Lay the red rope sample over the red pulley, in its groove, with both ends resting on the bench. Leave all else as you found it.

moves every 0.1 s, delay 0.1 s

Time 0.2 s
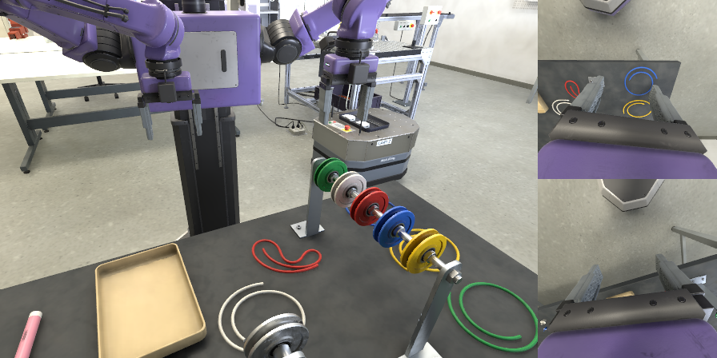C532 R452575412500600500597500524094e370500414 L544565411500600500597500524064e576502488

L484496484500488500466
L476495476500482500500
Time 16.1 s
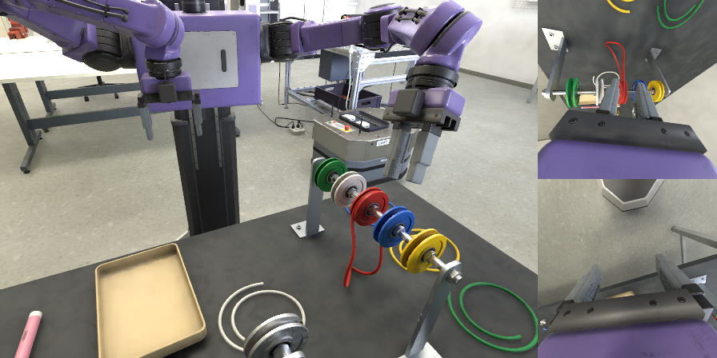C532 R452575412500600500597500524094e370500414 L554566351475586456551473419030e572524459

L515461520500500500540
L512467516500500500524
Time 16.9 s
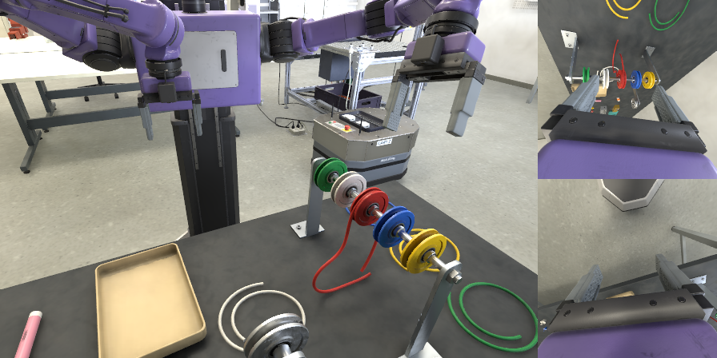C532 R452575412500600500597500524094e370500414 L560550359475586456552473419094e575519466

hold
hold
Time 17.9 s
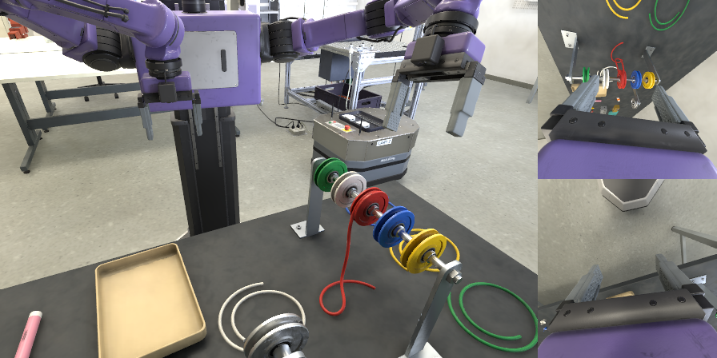C532 R452575412500600500597500524094e370500414 L560550359475586456552473419094e575519466

hold
hold
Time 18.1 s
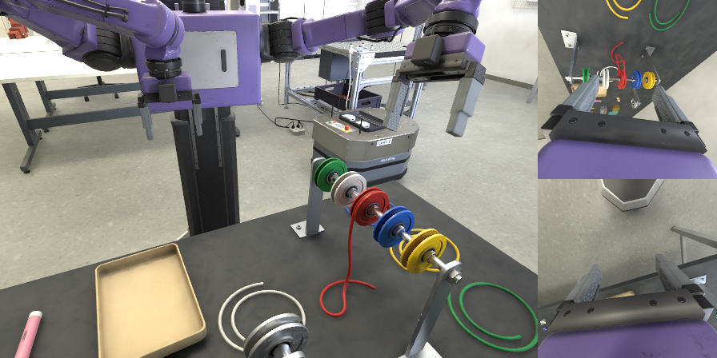C532 R452575412500600500597500524094e370500414 L560550359475586456552473419094e575519466

hold
hold
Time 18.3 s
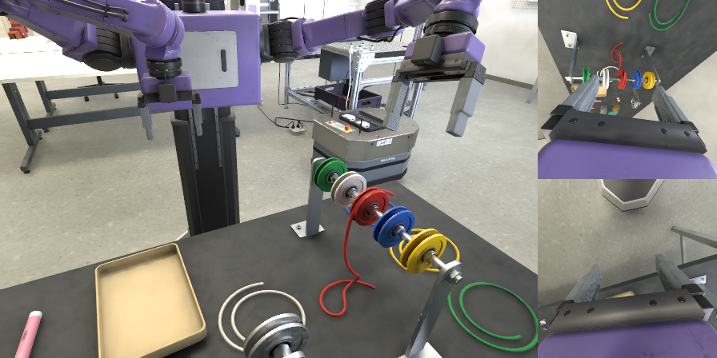C532 R452575412500600500597500524094e370500414 L560550359475586456552473419094e575519466

hold
hold
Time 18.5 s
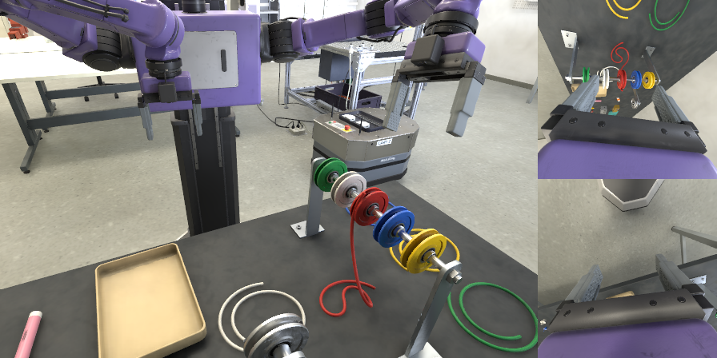C532 R452575412500600500597500524094e370500414 L560550359475586456552473419094e575519466

hold
hold
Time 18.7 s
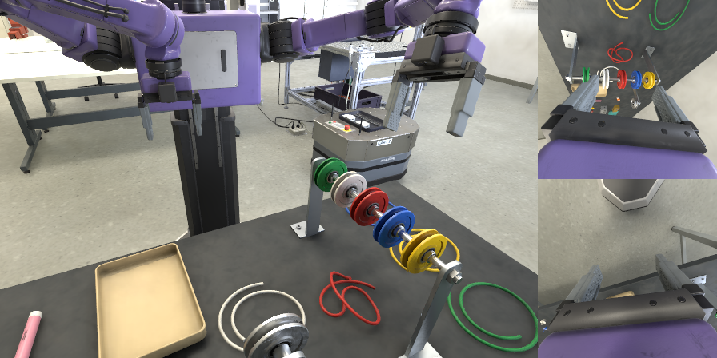C532 R452575412500600500597500524094e370500414 L560550359475586456552473419094e575519466

hold
hold
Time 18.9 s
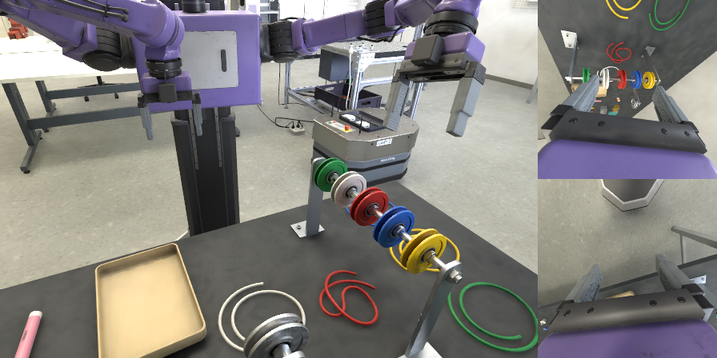C532 R452575412500600500597500524094e370500414 L560550359475586456552473419094e575519466

hold
hold
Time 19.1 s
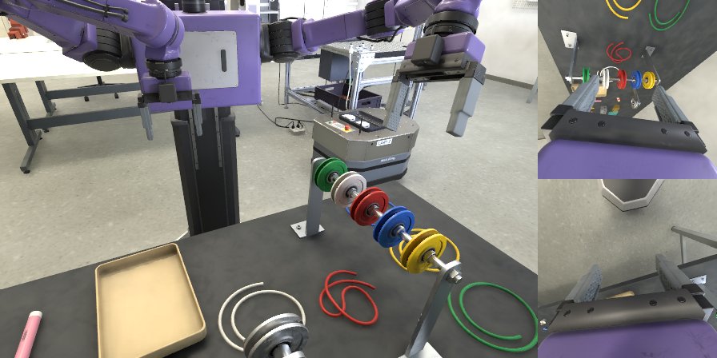C532 R452575412500600500597500524094e370500414 L560550359475586456552473419094e575519466

hold
hold
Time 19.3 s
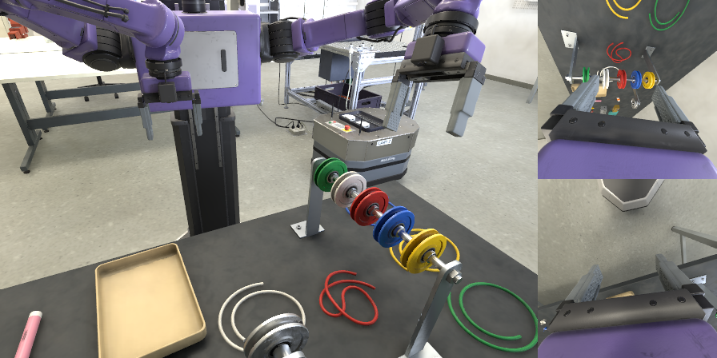C532 R452575412500600500597500524094e370500414 L560550359475586456552473419094e575519466

hold
hold
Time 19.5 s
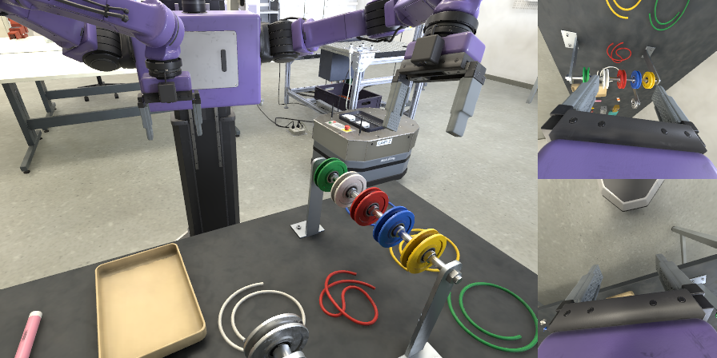C532 R452575412500600500597500524094e370500414 L560550359475586456552473419094e575519466

hold
hold
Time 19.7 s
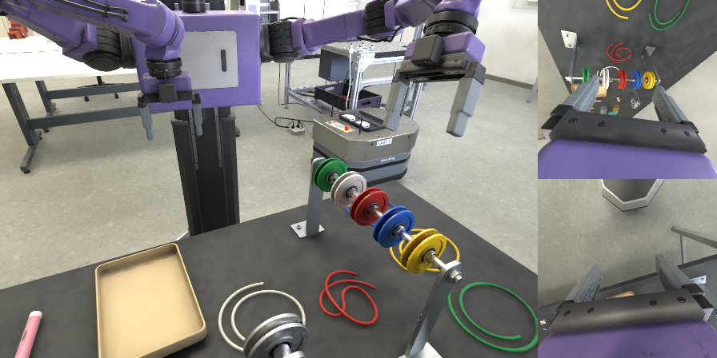C532 R452575412500600500597500524094e370500414 L560550359475586456552473419094e575519466

hold
hold
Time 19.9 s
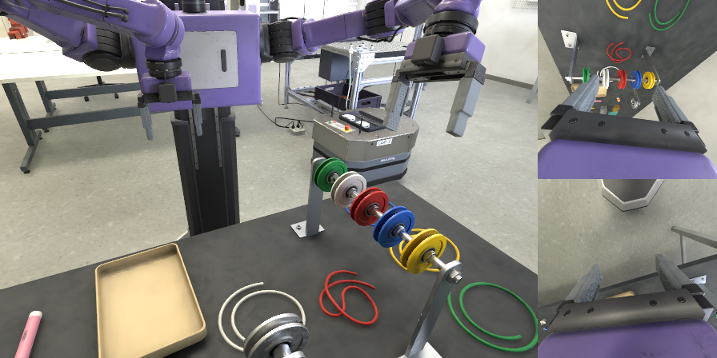C532 R452575412500600500597500524094e370500414 L560550359475586456552473419094e575519466

hold
hold
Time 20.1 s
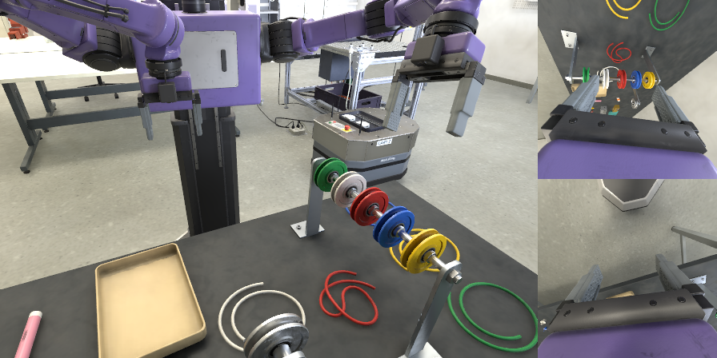C532 R452575412500600500597500524094e370500414 L560550359475586456552473419094e575519466

L500507499501499503460
L499517497501499506460
L498531495502498511460
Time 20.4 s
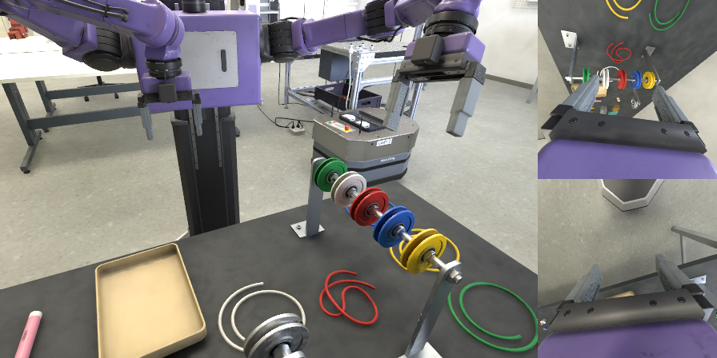C532 R452575412500600500597500524094e370500414 L560550359475586456552473419094e575519466

L497541494501497515462
L497552492501496518500
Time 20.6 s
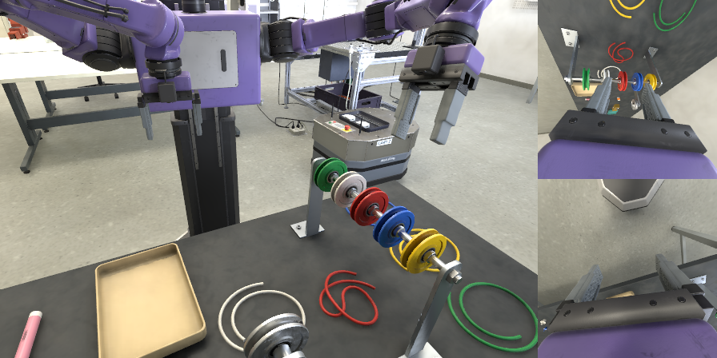C532 R452575412500600500597500524094e370500414 L559554358470585456554477419043e576521465

L496558491500496521500e504535495
L495561490500497521500e501539493
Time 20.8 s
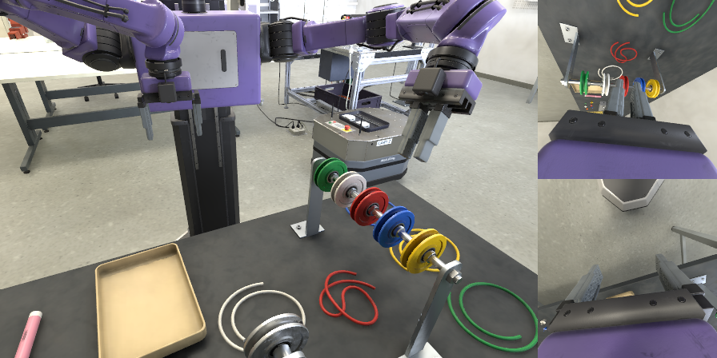C532 R452575412500600500597500524094e370500414 L559562357463582456558483420016e577525465

L494560489499498520500
L491553488498499516500
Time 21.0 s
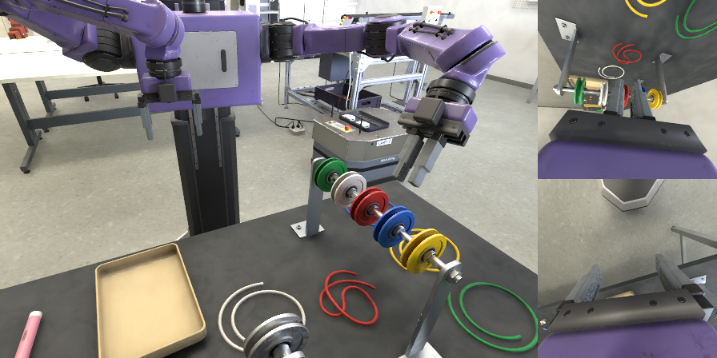C532 R452575412500600500597500524094e370500414 L558573355454577455561491421016e577531463

L488545487498499512500
L484537485498499508500
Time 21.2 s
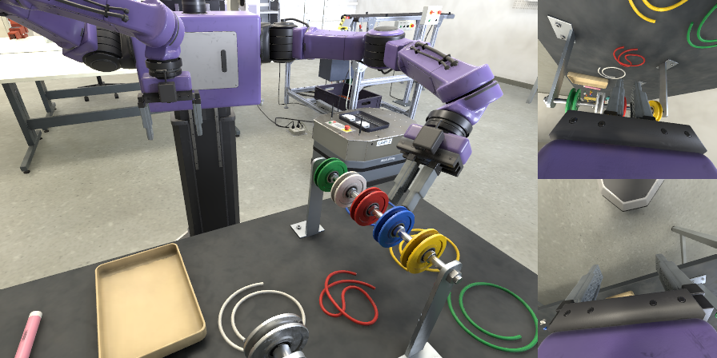C532 R452575412500600500597500524094e370500414 L557582353446571455562497422016e576538461

L480533484499499505500
L477529483
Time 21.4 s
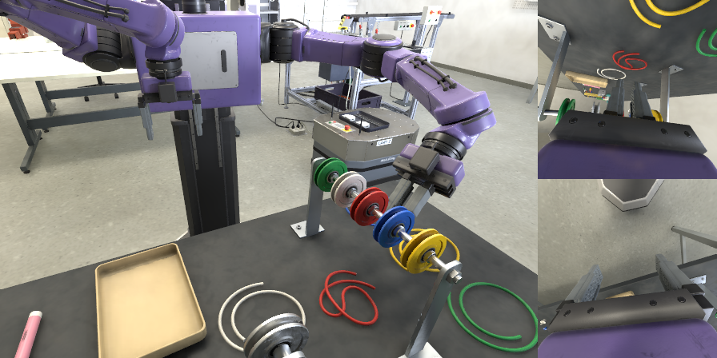C532 R452575412500600500597500524094e370500414 L556588352443568454562499422016e574541459

L476527481
L475526481
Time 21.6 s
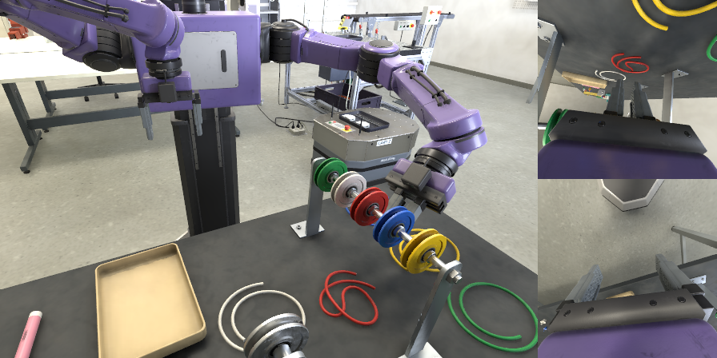C532 R452575412500600500597500524094e370500414 L551594348441566453563501422016e572544456

L475525481
L477522484
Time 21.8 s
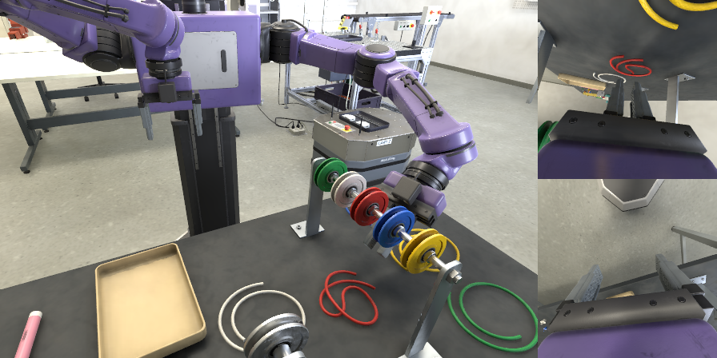C532 R452575412500600500597500524094e370500414 L547599345441566453563501422016e569546452

L482518487
L489511491
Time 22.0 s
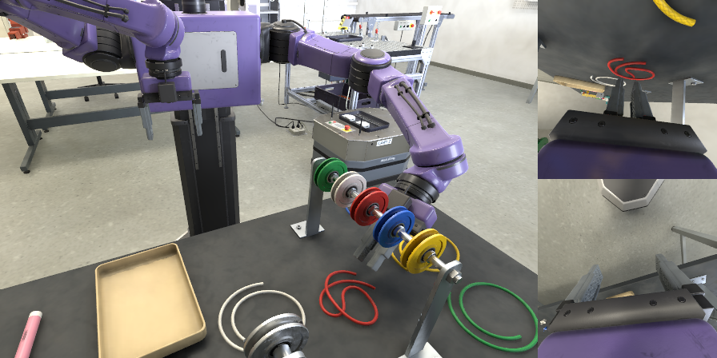C532 R452575412500600500597500524094e370500414 L543603342441566453563501422016e565548449

L494506495
hold
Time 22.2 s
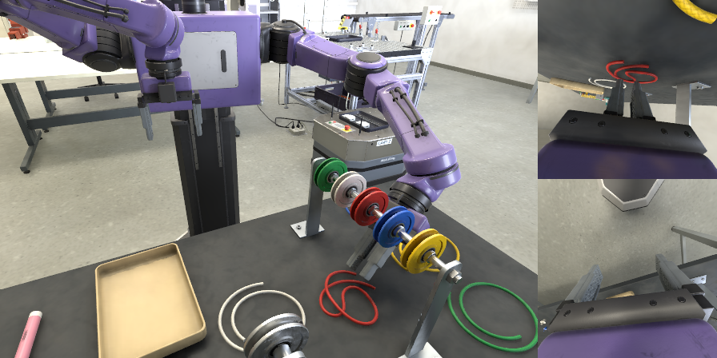C532 R452575412500600500597500524094e370500414 L541605340441566453563501422016e563550447

hold
hold
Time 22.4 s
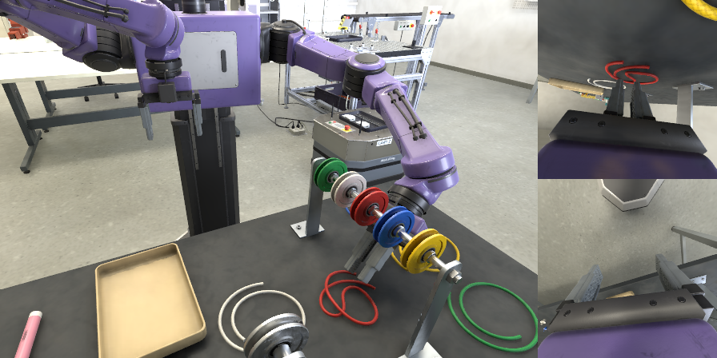C532 R452575412500600500597500524094e370500414 L540606339442566453563500422016e562550446

hold
L496504497
L492509495
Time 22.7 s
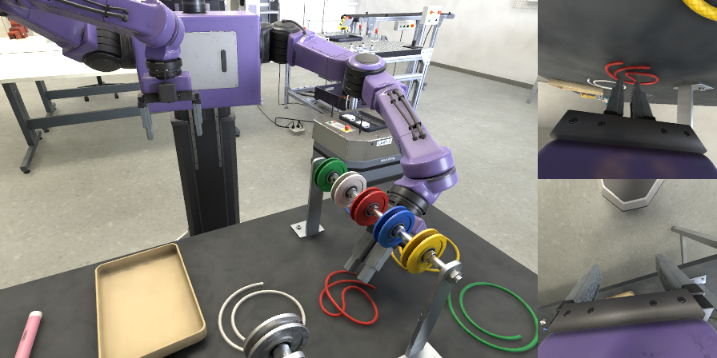C532 R452575412500600500597500524094e370500414 L540606339442566453563500422016e562550446

L489512493
L490511493
